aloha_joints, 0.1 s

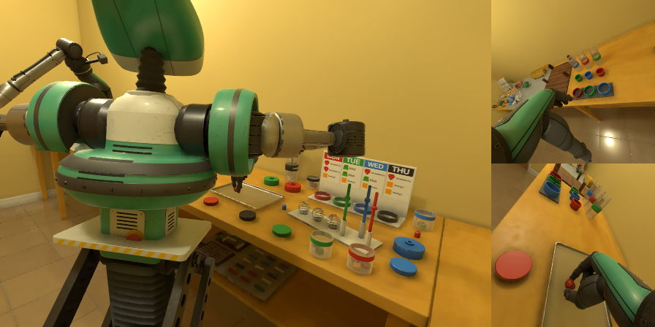R joints 92 65 -100 124 -122 46 -145, 459 -134 44, 1 0 -100, 81 58 0, 7, tips 15 30 124, 15 61 126, 6 44 69, -10 40 61, -21 40 55. L joints -10 83 63 123 90 -98 26, 379 382 340, 0 0 -100, -100 0 0, 96, tips 15 12 123, 21 -106 124, 4 -106 125, -13 -107 122, -28 -104 102. Torso joints 232. Base. Camera -507 -305 408, 96 14 -25, 15 -99 5
[-0.181, 1.443, 1.093, 2.139, 1.576, -1.714, 0.459, 1.00, 0.015, 0.012, 0.123, 0.021, -0.106, 0.124, 0.004, -0.106, 0.125, -0.013, -0.107, 0.122, -0.028, -0.104, 0.102, 1.611, 1.131, -1.753, 2.168, -2.128, 0.803, -2.527, 0.08, 0.015, 0.030, 0.124, 0.015, 0.061, 0.126, 0.006, 0.044, 0.069, -0.010, 0.040, 0.061, -0.021, 0.040, 0.055, 0.232, 0.000, 0.000, 0.000]

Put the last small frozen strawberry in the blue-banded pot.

[-0.181, 1.443, 1.093, 2.140, 1.576, -1.714, 0.459, 1.00, 0.015, 0.012, 0.123, 0.021, -0.106, 0.124, 0.004, -0.106, 0.125, -0.013, -0.107, 0.122, -0.028, -0.104, 0.102, 1.656, 1.280, -1.718, 2.226, -2.041, 0.845, -2.577, 0.00, 0.015, 0.036, 0.123, 0.016, 0.056, 0.124, 0.006, 0.044, 0.067, -0.010, 0.040, 0.060, -0.021, 0.041, 0.054, 0.232, 0.000, 0.000, 0.000]
